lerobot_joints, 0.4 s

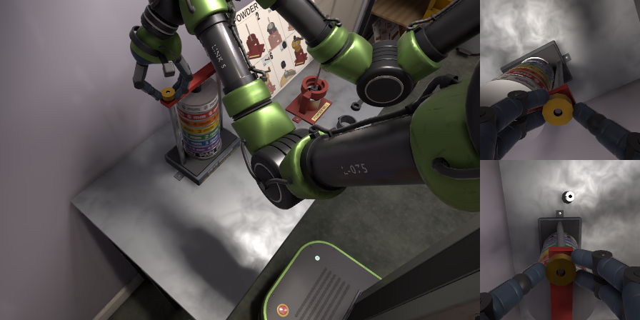R joints -23 23 104 -12 -89 -165, 593 -30 311, 0 0 -100, -100 -8 0, 25, tips 0 -22 145, 12 19 146, -12 21 146. L joints -17 25 101 -41 -108 -123, 593 133 311, 0 0 -100, 52 85 0, 22, tips 0 20 144, 12 -19 145, -12 -20 146. Torso joints 800. Base. Camera 170 432 785, 34 -45 -82, -78 -62 2
{"right_j1.pos": -22.9, "right_j2.pos": 22.8, "right_j3.pos": 104.3, "right_j4.pos": -11.9, "right_j5.pos": -88.6, "right_j6.pos": -165.4, "right_grip.pos": 20, "right_thumb_x.pos": 0.0, "right_thumb_y.pos": -21.7, "right_thumb_z.pos": 144.5, "right_index_x.pos": 11.5, "right_index_y.pos": 19.3, "right_index_z.pos": 145.9, "right_middle_x.pos": -11.5, "right_middle_y.pos": 20.8, "right_middle_z.pos": 146.0, "left_j1.pos": -17.4, "left_j2.pos": 25.0, "left_j3.pos": 100.6, "left_j4.pos": -40.9, "left_j5.pos": -108.4, "left_j6.pos": -123.5, "left_grip.pos": 18, "left_thumb_x.pos": 0.0, "left_thumb_y.pos": 20.1, "left_thumb_z.pos": 143.9, "left_index_x.pos": 11.5, "left_index_y.pos": -18.8, "left_index_z.pos": 145.1, "left_middle_x.pos": -11.5, "left_middle_y.pos": -20.0, "left_middle_z.pos": 145.8, "t1.pos": 800.0, "forward.pos": 0.0, "left.pos": 0.0, "turn_left.pos": 0.0}

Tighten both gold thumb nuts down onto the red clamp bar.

{"right_j1.pos": -27.6, "right_j2.pos": 27.7, "right_j3.pos": 96.2, "right_j4.pos": -38.6, "right_j5.pos": -103.9, "right_j6.pos": -126.3, "right_grip.pos": 3, "right_thumb_x.pos": 0.0, "right_thumb_y.pos": 8.5, "right_thumb_z.pos": 130.2, "right_index_x.pos": 11.5, "right_index_y.pos": -2.1, "right_index_z.pos": 137.0, "right_middle_x.pos": -11.5, "right_middle_y.pos": -0.9, "right_middle_z.pos": 137.3, "left_j1.pos": -13.7, "left_j2.pos": 19.5, "left_j3.pos": 109.3, "left_j4.pos": -17.7, "left_j5.pos": -92.1, "left_j6.pos": -158.1, "left_grip.pos": 3, "left_thumb_x.pos": 0.0, "left_thumb_y.pos": -8.5, "left_thumb_z.pos": 130.2, "left_index_x.pos": 11.5, "left_index_y.pos": 1.2, "left_index_z.pos": 137.1, "left_middle_x.pos": -11.5, "left_middle_y.pos": 4.4, "left_middle_z.pos": 136.3, "t1.pos": 800.0, "forward.pos": -0.1, "left.pos": -0.1, "turn_left.pos": 0.0}
